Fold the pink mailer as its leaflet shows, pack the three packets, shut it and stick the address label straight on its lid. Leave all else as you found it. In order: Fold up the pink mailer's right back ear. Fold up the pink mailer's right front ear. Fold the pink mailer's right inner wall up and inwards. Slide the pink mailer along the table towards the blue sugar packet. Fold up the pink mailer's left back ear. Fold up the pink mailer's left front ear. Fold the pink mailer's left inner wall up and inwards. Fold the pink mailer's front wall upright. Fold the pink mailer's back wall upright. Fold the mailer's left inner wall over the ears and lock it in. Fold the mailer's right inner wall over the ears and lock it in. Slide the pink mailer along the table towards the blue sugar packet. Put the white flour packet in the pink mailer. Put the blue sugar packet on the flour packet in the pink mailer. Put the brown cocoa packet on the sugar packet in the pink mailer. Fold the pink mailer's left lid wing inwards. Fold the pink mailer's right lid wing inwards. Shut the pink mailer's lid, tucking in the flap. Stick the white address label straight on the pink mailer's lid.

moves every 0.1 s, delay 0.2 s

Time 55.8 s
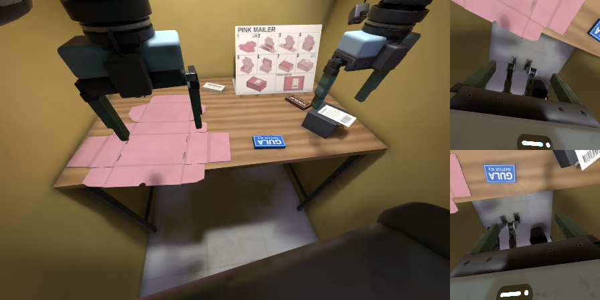C551 R562552329500600500597500523110e614494272 L470547301500600500597500523110e401506268

hold
R500498500 L500498500
R500493500e500493499 L500493500e500504505
R500486500e499485498 L500486499e501504507
R500480500e498480497 L500481500e501498506
R500476499500500500500e498478497 L500477500501500500500e503493504
R500473499501500500500e498477496 L500473500e504489503
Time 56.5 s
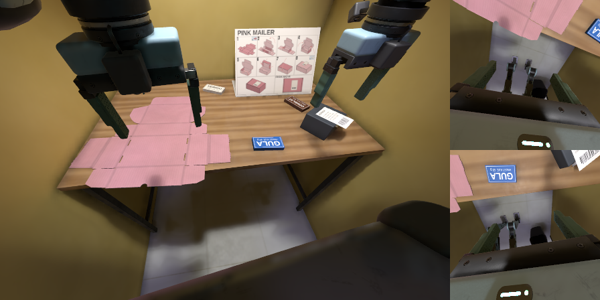C551 R562551330500600500597500523110e614495273 L470547302500600500597500523110e401511271

R500476500e498478497 L500475499e504487502
R500479500e498479498 L500479500e503487501
R500481500e498479498 L500482500e502486500
R500481500e498479498 L500481500e502485499
R500481500e499479498 L500481500e503485499
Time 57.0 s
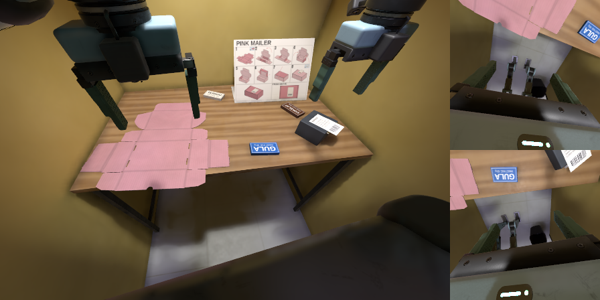C551 R561549333500600501597500523110e612494274 L469545305500600501597500523110e402516275

R500478500e499478498 L500478500e503484499
R500477500e498476497 L500478500e503483498
R500479500e498476497 L500480499e503483498
R500481499e498477497 L500480499501500501500e503484497
R500481500e498477497 L500481500e504484497
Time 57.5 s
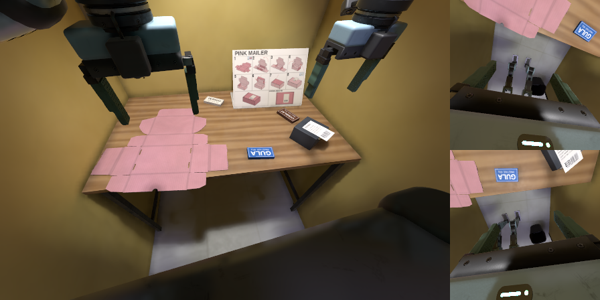C551 R560550337499600501597500523110e610494277 L468546309500600501597500523110e402520278

R500481500e498477497 L500481500500500500500e504485496
R500482501e497477498 L500482501e504487496
R499488501e496478499 L500488501499500500500e504490496
R499495501499500500500e497486501 L499496502e503497497
R500502501 L499502502499500500500e501505500
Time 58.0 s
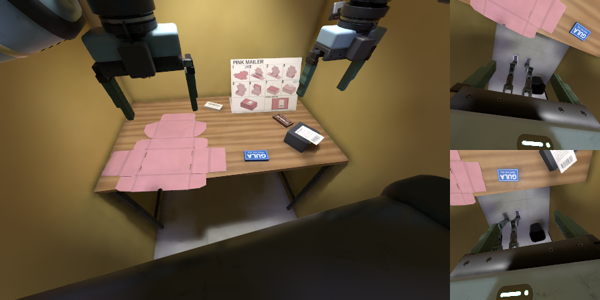C551 R558554344499600501597500523110e607495283 L467549316500600502597500523110e403525284

Le501507502
hold
hold
L500498499500500500500
hold
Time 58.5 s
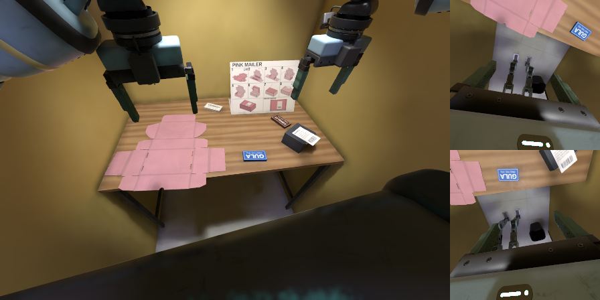C551 R558557347500600500597500523110e605495286 L466553319500600500597500523110e403529286

R502499501500501500500
R506499501501502500500
R510500500501503500500
R515500499501505500500
R520501499502507499500
